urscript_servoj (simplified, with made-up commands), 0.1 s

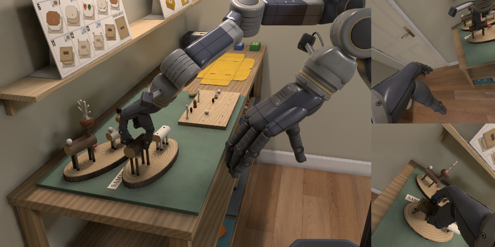R joints -23 88 -109 31 66 -71 87, 646 108 109, 4 0 -100, 92 -39 3, 29, tips 15 24 124, 24 67 126, 6 68 125, -10 42 56, -22 41 51. L joints 85 57 -47 123 60 -106 19, 374 381 233, 0 0 -100, -99 -17 0, 96, tips 15 12 123, 21 -106 124, 4 -106 125, -13 -107 122, -28 -104 102. Torso joints 561. Base. Camera 475 897 565, 5 -89 -45, -100 -4 -3
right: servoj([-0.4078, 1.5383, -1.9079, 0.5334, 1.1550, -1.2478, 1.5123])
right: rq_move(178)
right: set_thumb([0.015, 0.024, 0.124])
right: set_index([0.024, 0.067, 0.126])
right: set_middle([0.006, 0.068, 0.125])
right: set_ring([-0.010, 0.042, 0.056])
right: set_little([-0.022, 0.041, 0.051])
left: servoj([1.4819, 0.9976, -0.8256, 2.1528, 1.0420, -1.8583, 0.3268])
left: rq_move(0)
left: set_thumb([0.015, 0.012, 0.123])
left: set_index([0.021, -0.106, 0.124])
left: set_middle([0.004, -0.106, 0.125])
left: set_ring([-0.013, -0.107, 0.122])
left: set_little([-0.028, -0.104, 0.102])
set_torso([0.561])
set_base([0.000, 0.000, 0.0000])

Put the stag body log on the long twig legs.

right: servoj([-0.4068, 1.5330, -1.9079, 0.5322, 1.1519, -1.2432, 1.5121])
right: rq_move(218)
right: set_thumb([0.018, 0.042, 0.120])
right: set_index([0.023, 0.058, 0.123])
right: set_middle([0.005, 0.060, 0.122])
right: set_ring([-0.010, 0.043, 0.055])
right: set_little([-0.022, 0.042, 0.051])
set_base([0.000, 0.000, -0.0001])
